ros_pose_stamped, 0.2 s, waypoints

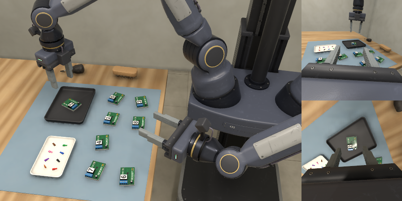R 210 -636 110, 0 0 -100, -93 36 0, 56. L 363 -313 128, -35 -94 0, -94 35 1, 60. Camera 887 -199 692, -73 -16 -67, -21 98 0
right_pose: {position: {x: 0.2104, y: -0.6362, z: 0.1100}, orientation: {x: 0.566, y: -0.825, z: 0.000, w: 0.002}}
right_gripper: {position: 0.0558}
left_pose: {position: {x: 0.3632, y: -0.3131, z: 0.1280}, orientation: {x: 0.405, y: -0.581, z: 0.400, w: 0.582}}
left_gripper: {position: 0.0601}

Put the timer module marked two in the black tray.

finished: true
